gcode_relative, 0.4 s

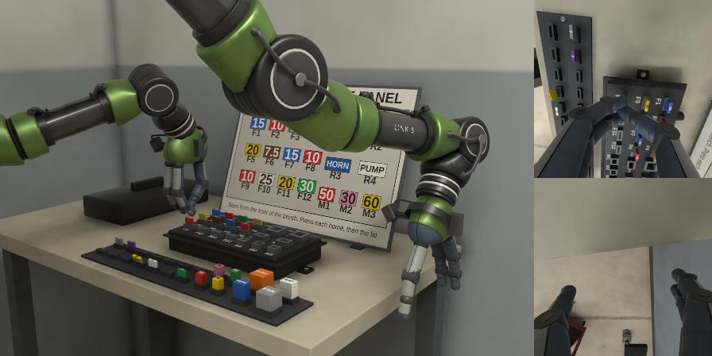R 569 -399 5, 0 0 -100, 100 0 0, 126, tips 0 -75 146, 12 74 147, -12 74 147. L 490 50 82, 0 1 -100, 100 3 0, 0, tips 0 1 143, 12 -2 145, -12 -2 145. Base. Camera -225 -773 376, 73 64 -22, 66 -75 -1

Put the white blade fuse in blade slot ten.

T1 G91 G1 X-0.6 Y0.0 Z0.4
T2 G91 G1 X0.0 Y0.2 Z1.2 A0.0 B0.0 C0.0 S10.7
T2 M100 (thumb) 0.0 18.6 6.3
T2 M100 (index) 0.0 -14.3 4.0
T2 M100 (middle) 0.0 -15.6 4.1
